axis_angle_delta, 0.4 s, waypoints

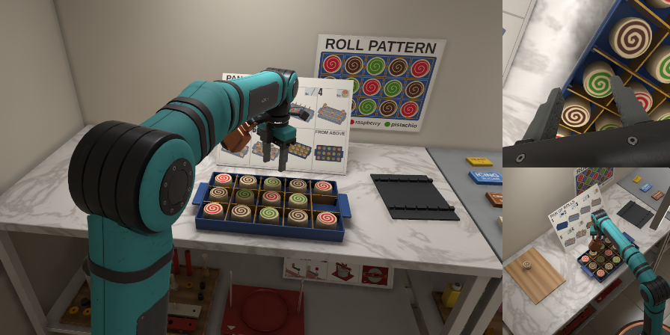R 716 -227 93, -1 0 -100, -74 -67 1, 55. Base. Camera -149 -205 599, 85 4 -52, 6 -100 2

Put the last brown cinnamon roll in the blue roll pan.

position: 6.2 14.4 -0.6; rotation: 0.73 -0.67 -0.11 0.4
base: 0.0 0.0 0.0
